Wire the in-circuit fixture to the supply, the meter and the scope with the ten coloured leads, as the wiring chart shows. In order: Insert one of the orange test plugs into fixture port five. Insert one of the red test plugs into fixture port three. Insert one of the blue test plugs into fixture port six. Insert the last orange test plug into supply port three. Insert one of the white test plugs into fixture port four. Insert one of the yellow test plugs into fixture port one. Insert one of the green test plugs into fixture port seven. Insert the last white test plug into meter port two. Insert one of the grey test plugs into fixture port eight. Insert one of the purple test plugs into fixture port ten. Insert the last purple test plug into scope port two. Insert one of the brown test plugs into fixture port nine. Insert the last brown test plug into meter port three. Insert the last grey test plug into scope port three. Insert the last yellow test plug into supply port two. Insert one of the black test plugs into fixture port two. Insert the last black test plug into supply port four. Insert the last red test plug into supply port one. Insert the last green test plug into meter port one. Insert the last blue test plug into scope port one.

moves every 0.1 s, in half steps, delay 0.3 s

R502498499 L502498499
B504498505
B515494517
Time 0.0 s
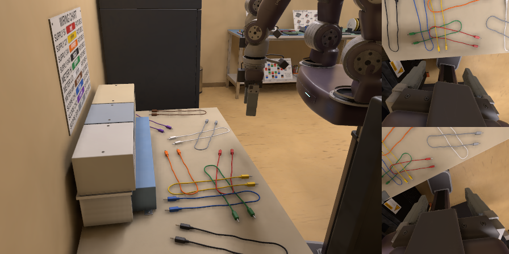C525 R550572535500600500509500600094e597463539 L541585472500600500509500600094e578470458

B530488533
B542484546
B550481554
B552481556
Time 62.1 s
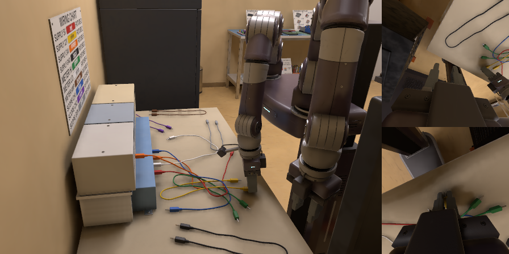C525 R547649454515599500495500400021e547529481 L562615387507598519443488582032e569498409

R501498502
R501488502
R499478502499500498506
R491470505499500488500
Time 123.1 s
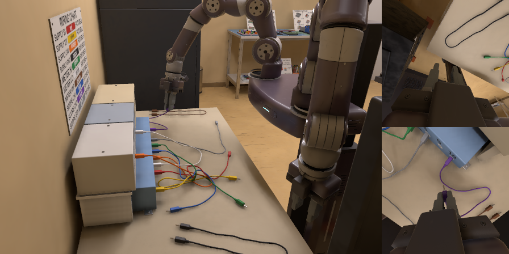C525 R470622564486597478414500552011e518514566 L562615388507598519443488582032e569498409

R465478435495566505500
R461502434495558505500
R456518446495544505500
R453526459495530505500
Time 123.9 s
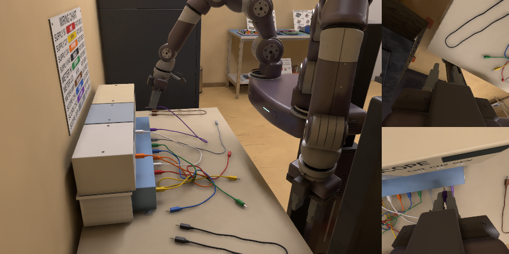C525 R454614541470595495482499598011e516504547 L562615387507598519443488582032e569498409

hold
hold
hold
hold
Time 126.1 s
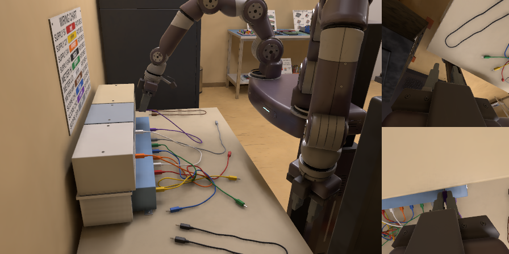C525 R444616539468594494482501598011e510510546 L562615387507598519443488582032e569498409

R477498498
R475498499
R479498500
R484498500
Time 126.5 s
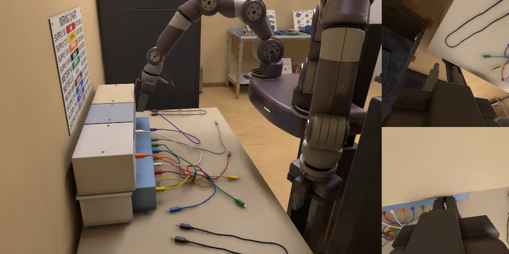C525 R443616539469595494482501598011e508512546 L563615388507598519443488582032e569498409

R490498501
R497498503
R499498502
hold
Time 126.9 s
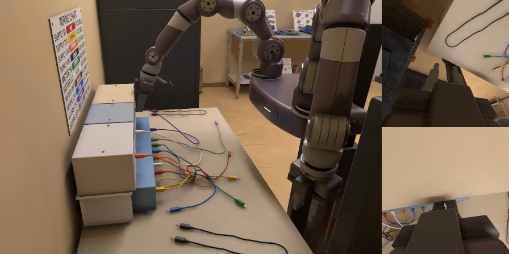C525 R442616539469595494482501598011e508512546 L563615388507598519443488582032e569498409

R499498502
hold
R499498502501500502519
R501498502
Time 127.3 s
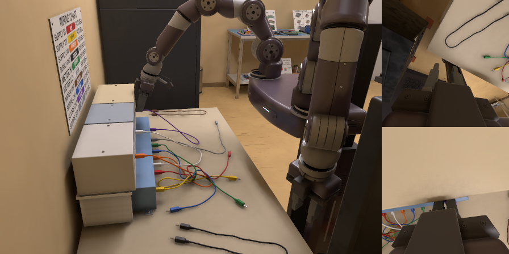C525 R442616539468595494482501598011e508512546 L562615387507598519443488582032e569498409

R505500503
R507500502
hold
hold
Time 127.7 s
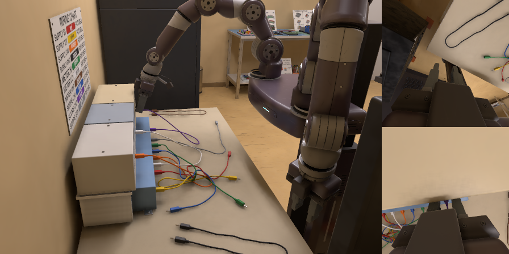C525 R442616539467594494482500598030e509511546 L562615387507598519443488582032e569498409

hold
R505494503
R512488505
R518480512
R521476521
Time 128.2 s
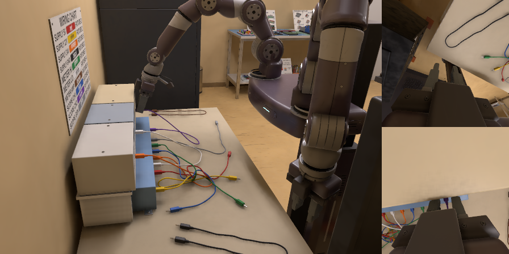C525 R442616539467594494482500598030e509511546 L562615387507598519443488582032e569498409

R520480542500502500500
R517484562
R511496582499502498500
R506510596499504498500
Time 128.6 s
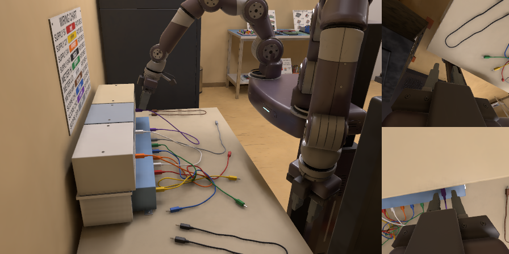C525 R445612541467594494482500598030e512508547 L562615387507598519443488582032e569498409

R504520603
R504526603502502499500
R504534601501504498500
R503538599
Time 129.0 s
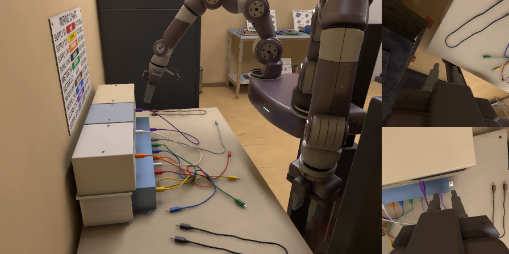C525 R448612560468594494484501599030e514508559 L562615388507598519443488582032e569498409

R503540599502504499500
R503542599
R502544597502504499500
R501544593502504499500
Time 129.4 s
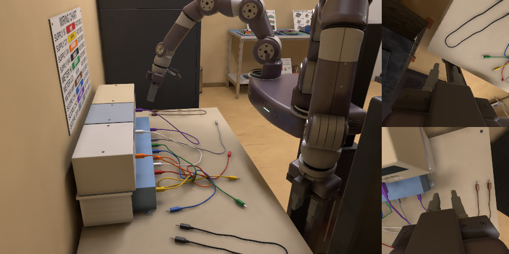C525 R448620582469595494486501599030e511516571 L562615388507598519443488582032e569498409

R502546580
R503546562502504501500
R503546541
R502540522
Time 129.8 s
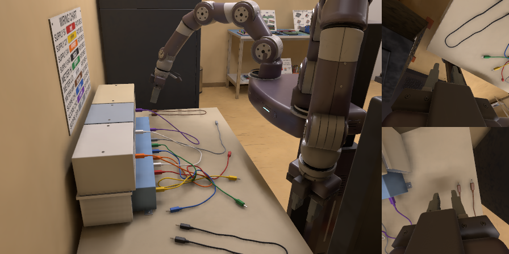C525 R448630602470595495488501599030e509528583 L562615388507598519443488582032e569498409

R500528508
R501518502
R502508499
hold
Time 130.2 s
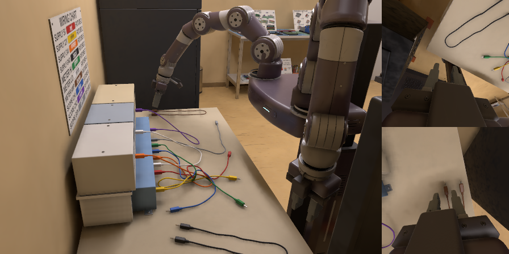C525 R449639610469595496490501599030e508536587 L562615388507598519443488582032e569498409

hold
hold
hold
hold
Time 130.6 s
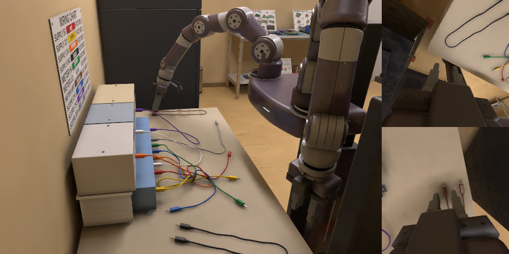C525 R449641610469595497490500599030e508537587 L562615388507598519443488582032e569498409

hold
R502496499
hold
R502498499
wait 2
R499514498
R496530495500498500500
R497532497
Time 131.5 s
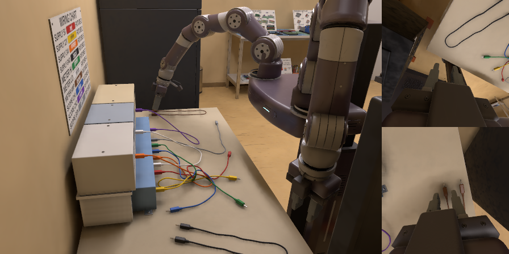C525 R449641610469595497490500599030e508537586 L562615388507598519443488582032e569498409

R500526500
R502518499
R504512499
R502510499
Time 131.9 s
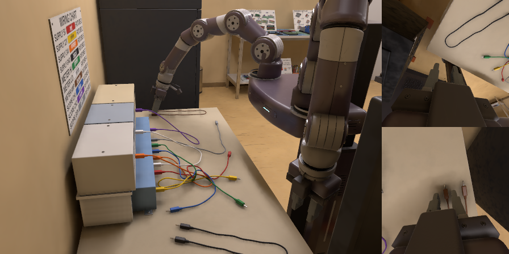C525 R448647609469595496489500599030e507543587 L562615388507598519443488582032e569498409

R502506499
R500502500
hold
R502498501
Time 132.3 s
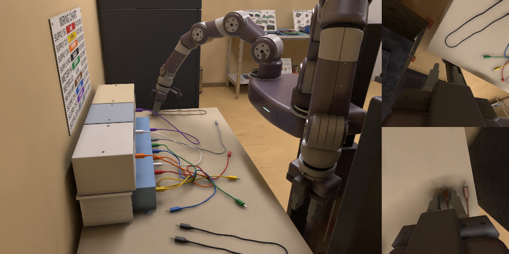C525 R448650609469595496489500599030e506545587 L562615388507598519443488582032e569498409

R504498501500500500470
hold
hold
hold
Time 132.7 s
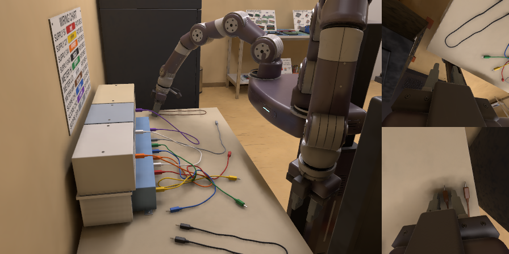C525 R448650609469595497489500599030e506545587 L562615388507598519443488582032e569498409

R500498500
hold
hold
hold
R502490499
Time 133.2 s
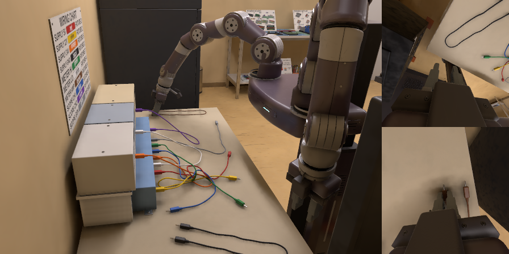C525 R448650609469595497489500599011e506545587 L562615388507598519443488582032e569498409

R502480499
R504466499
R507454494
R512444482
R520438469
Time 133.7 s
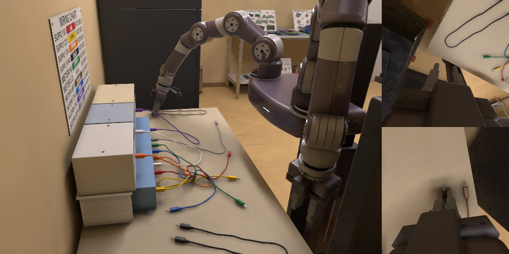C525 R448648609469595497489500599011e507541587 L562615388507598519443488582032e569498409

R530438452
R540442437499498498500
R548446426499496498500
R549448422
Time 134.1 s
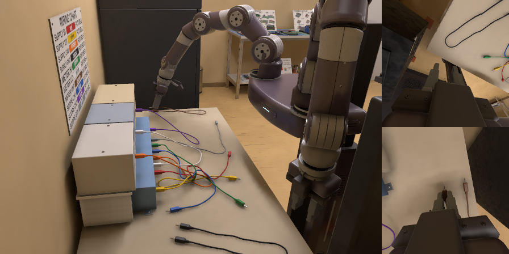C525 R451636604469595497489500599011e511528582 L562615388507598519443489582032e569498409

R550450419498496499500
R548452418
R540456414
R533464410499496498500
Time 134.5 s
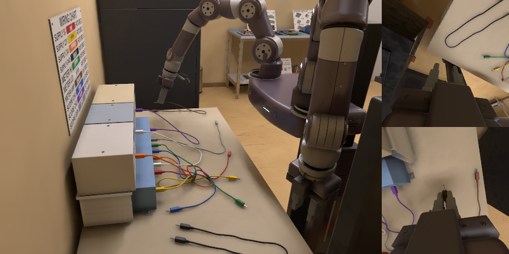C525 R459625591469595497488499599011e516516574 L562615388507598519443488582032e569498409

R523472404
R511480399498496499500
R504484397
R500488396
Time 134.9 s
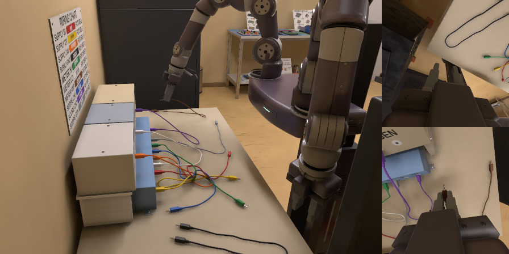C525 R468616572469595497486499599011e524505563 L562615388507598519443488582032e569498409

R499496401498498501500
R498506411498496501500
R495520431
R492536450
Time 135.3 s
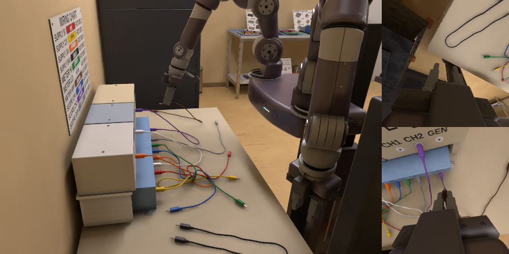C525 R469613548469595496484499599011e521498549 L562615388507598519443488582032e569498409

R490550472
R488560489
R489562499
R491560507
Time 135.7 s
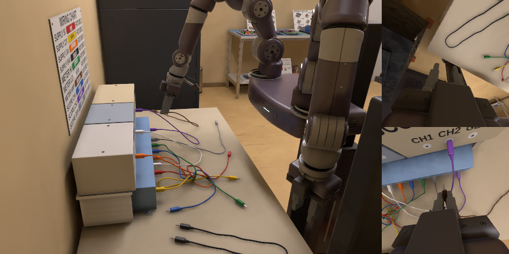C525 R468619534470595495483499599011e515503542 L562615387507598519443488582032e569498409

R494554510
R495548512
R494538514
R496530514
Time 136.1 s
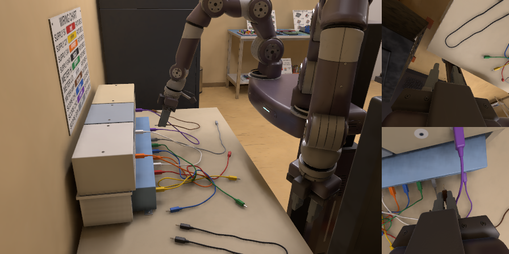C525 R465633534470595495483500598011e513517542 L562615387507598519443488582032e569498409

R499520511
R500510508
hold
R502500501
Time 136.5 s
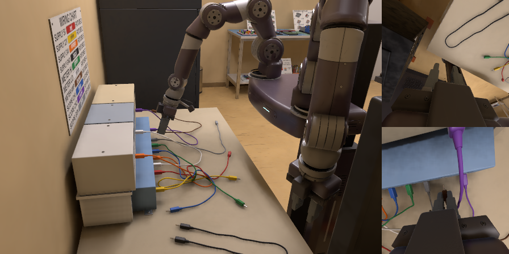C525 R464640536470595495483500598011e514524543 L562615387507598519443488582032e569498409

hold
hold
hold
hold
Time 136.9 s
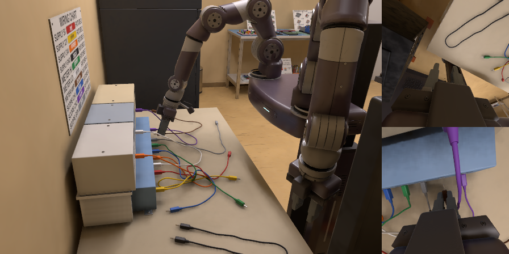C525 R464642537469595495483500598011e514526544 L562615387507598519443488582032e569498409

hold
R501498504
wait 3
R494500502499498502500
R490500501498498507500
R488498501
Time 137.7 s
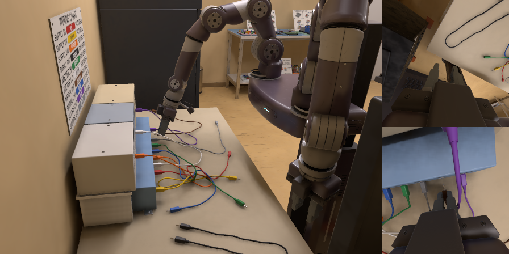C525 R464642537469595495483500598011e514526544 L562615387507598519443488582032e569498409

R487496499
R485498498
R485500498
R485498498
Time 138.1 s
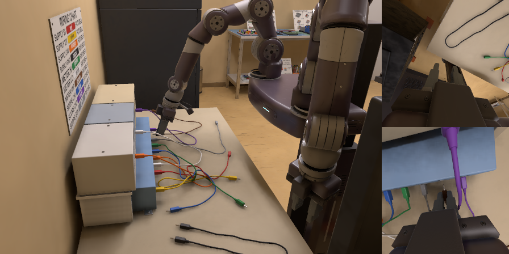C525 R462642537467594494482500598011e516528545 L562615387507598519443488582032e569498409

R481498499
R479498500
R479498500
R475498499
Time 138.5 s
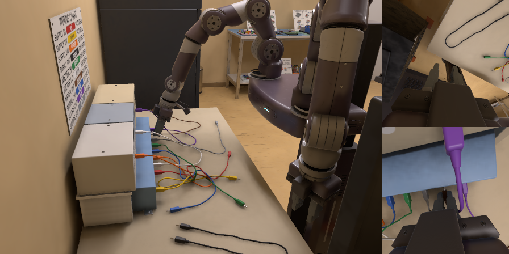C525 R459642536468594494482500598011e512528544 L562615387507598519443488582032e569498409

R473498499
hold
hold
R490498501
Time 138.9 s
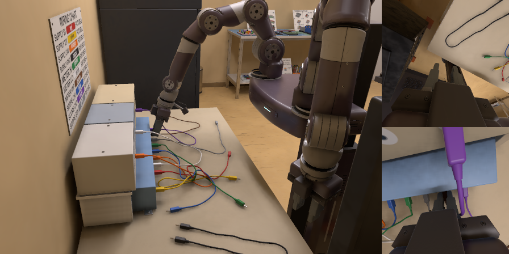C525 R457642536468595494482500598011e510528544 L563615387507598519443488582032e569498409

R497498503
R499498502
hold
hold
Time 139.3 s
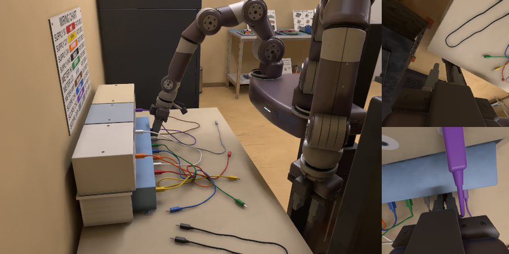C525 R457642536468595494482500598011e510528544 L563615387507598519443488582032e569498409

R501500502501500502519
R504500501
hold
hold
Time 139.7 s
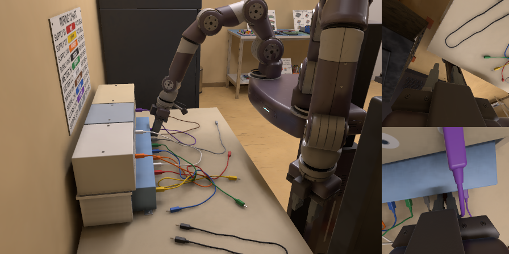C525 R456642536467594494482500598016e511528544 L562615387507598519443488582032e569498409

hold
hold
hold
R505492503
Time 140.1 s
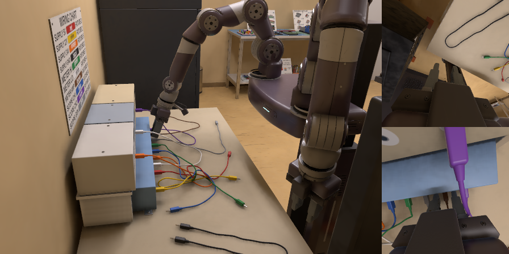C525 R457642536467594494482500598030e511528543 L562615387507598519443488582032e569498409

R511482503
R516466506
R520450511500502500500
R518434518499508498500
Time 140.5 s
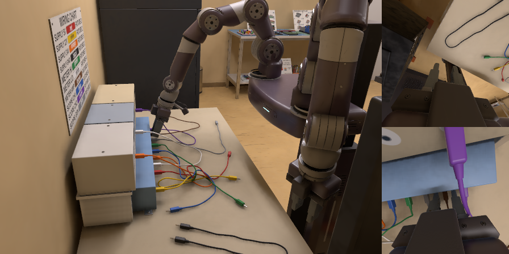C525 R457641536467594494482500598030e512527544 L562615387507598519443488582032e569498409

R513422525499512498500
R505420540499516496500
R497426555499518496500
R492442573501522496500
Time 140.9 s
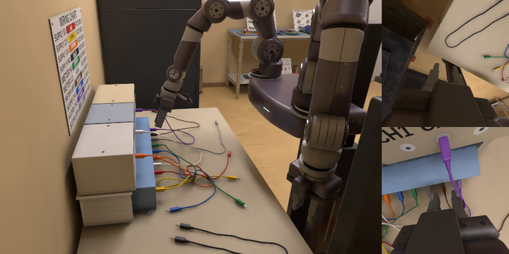C525 R461627539467594495487500599030e516513545 L562615387507598519443488582032e569498409

R488462589501524496500
R483486600499524498500e482492547 Le501500502
R481504609499524498500
R480520614501524498500
